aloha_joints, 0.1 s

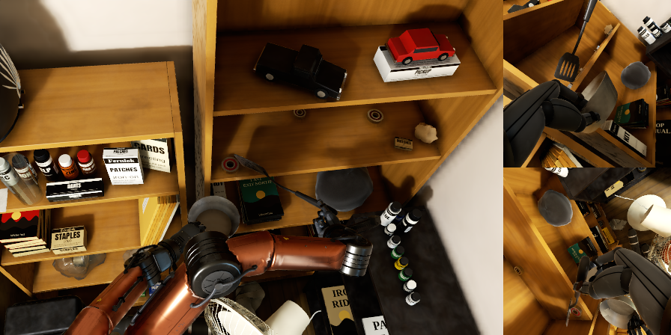R joints 99 21 -37 77 -105 -80 -116, -103 -739 1232, 77 -62 -12, -18 -3 -98, 2, tips 12 32 105, 20 62 109, 5 31 74, -9 36 47. L joints -79 77 -5 70 -52 -22 44, 123 -545 1071, -5 -50 -87, 7 86 -50, 0, tips 14 -34 104, 18 -44 106, 5 -42 105, -10 -46 101. Torso joints 204. Camera -170 -172 2214, 23 -48 -85, -82 -57 10
[-1.382, 1.348, -0.089, 1.224, -0.903, -0.378, 0.763, 0.00, 0.014, -0.034, 0.104, 0.018, -0.044, 0.106, 0.005, -0.042, 0.105, -0.010, -0.046, 0.101, 1.734, 0.363, -0.644, 1.349, -1.838, -1.392, -2.023, 0.03, 0.012, 0.032, 0.105, 0.020, 0.062, 0.109, 0.005, 0.031, 0.074, -0.009, 0.036, 0.047, 0.204]

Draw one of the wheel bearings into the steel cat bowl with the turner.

[-1.380, 1.399, -0.050, 1.123, -0.955, -0.314, 0.808, 0.00, 0.016, -0.065, 0.086, 0.015, -0.023, 0.095, 0.004, -0.033, 0.099, -0.010, -0.043, 0.100, 1.755, 0.368, -0.626, 1.346, -1.832, -1.441, -2.215, 0.00, 0.016, 0.052, 0.097, 0.018, 0.043, 0.105, 0.005, 0.031, 0.075, -0.009, 0.036, 0.048, 0.204]
